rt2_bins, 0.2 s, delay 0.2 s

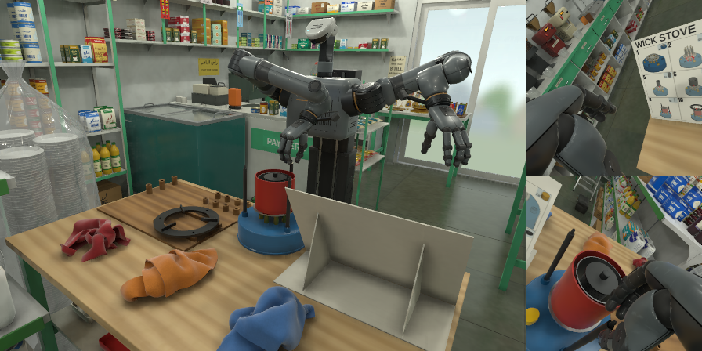R 456 97 254, 6 -3 -100, 92 -38 7, 23, tips 16 27 124, 25 67 125, 6 67 124, -13 40 66. L 399 522 332, 0 0 -100, -70 -71 0, 96, tips 17 13 122, 29 -106 123, 6 -107 125, -18 -107 121. Camera 1417 636 579, -78 -53 -33, -57 82 2

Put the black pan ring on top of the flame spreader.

0 128 128 129 128 128 128 193 128 128 128 128 128 128 128 128 128 128 128 128 128 128 128 128 128 128 0 128 128 128 128 128 128 128 128 128 128 128 128
